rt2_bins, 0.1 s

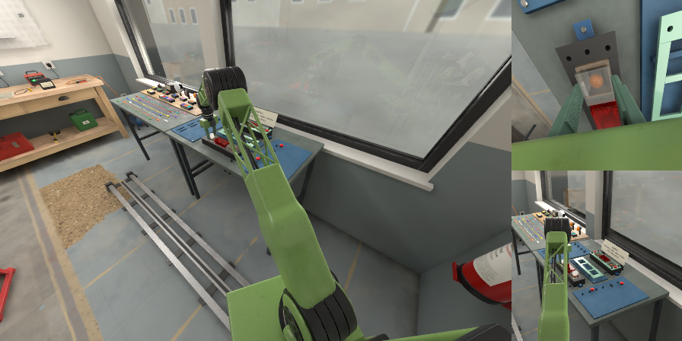R 1059 177 874, 0 1 -100, 59 -81 0, 46. Base. Head -16 42. Camera 20 172 1474, 71 -20 -67, -28 -96 0

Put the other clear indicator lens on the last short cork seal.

0 128 128 128 127 128 128 116 128 128 128 128 128
